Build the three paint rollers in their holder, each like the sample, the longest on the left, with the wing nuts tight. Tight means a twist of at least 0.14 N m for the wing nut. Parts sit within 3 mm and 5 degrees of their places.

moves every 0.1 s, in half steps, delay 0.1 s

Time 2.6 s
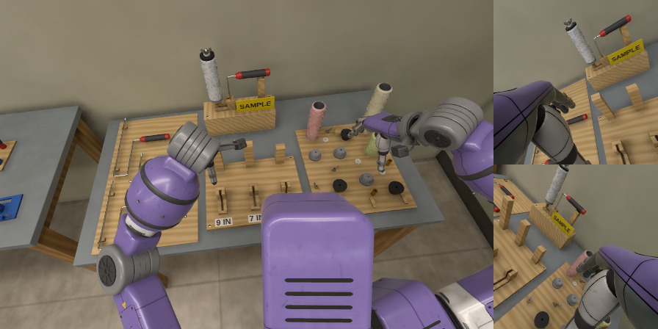C557 R569637346500600500462500592096t515488623i521606624m504606625r487607622e630613275 L467635340500600500538500407096t515512623i521394624m504394625r487393622e433634278

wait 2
Li501500500r500511501
Li502500500m501500500r500542494
Li502500500m502500500r502563467
Lr503550448
Lr502522457
Lr501502478
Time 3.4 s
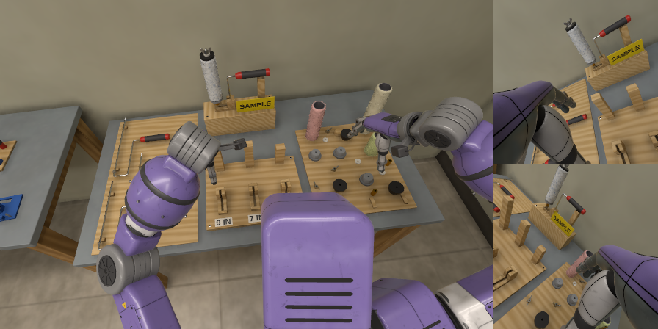C557 R569637346500600500462500592096t515488623i521606624m504606625r487607622e630613275 L467635340500600500538500407096t515512623i523394624m506394625r490460580e433634278

Lr500500492
Lr500500496
hold
Ri501500500r500489501
Ri502500500m501500500r500458494
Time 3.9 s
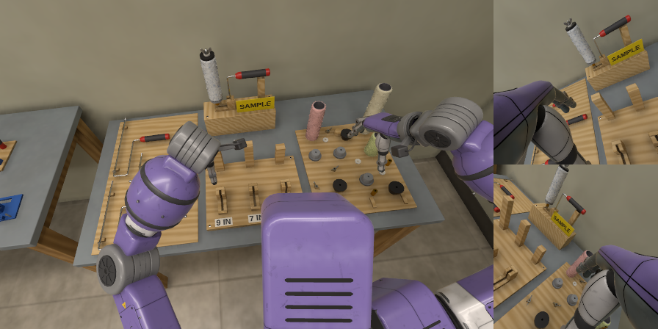C557 R569637346500600500462500592096t515488623i521606624m504606625r487604622e630613275 L467635340500600500538500407096t515512623i523394624m506394625r490460566e433634278

Ri502500500m502500500r502437467
Rm502500500r503450448
Rr502479458
Rr501497480
Rr500499493
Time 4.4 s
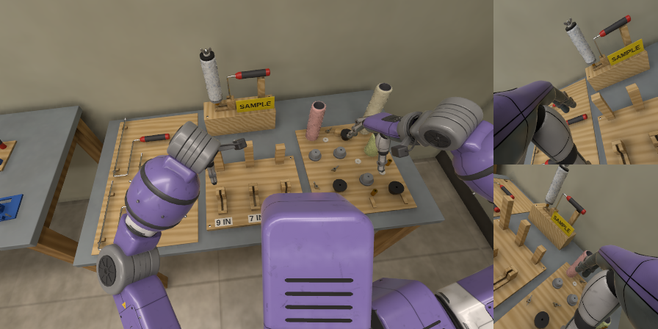C557 R569637346500600500462500592096t515488623i523606624m506606625r490540572e630613275 L467635340500600500538500407096t515512623i523394624m506394625r490460566e433634278

Rr500500495
hold
R500502500 L500502500
Re504494501 Le498498498
hold
